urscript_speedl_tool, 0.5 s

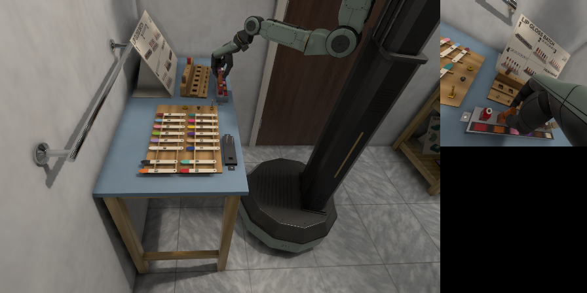R 37 552 1060, 0 100 -1, -96 0 29, 5, tips 19 40 148, 21 73 150, 8 54 76, -14 51 67. Base. Camera 1415, 4 69 72, 100 -6 0

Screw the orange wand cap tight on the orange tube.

speedl(in_tool([0.000, -0.001, 0.001, 0.02, 0.00, 0.86]), a=5)
rq_move(255)
set_thumb([0.000, 0.000, 0.000])
set_index([0.000, 0.000, 0.000])
set_middle([0.000, 0.000, 0.000])
set_ring([0.000, 0.000, 0.000])
set_base([0.000, 0.000, 0.000])
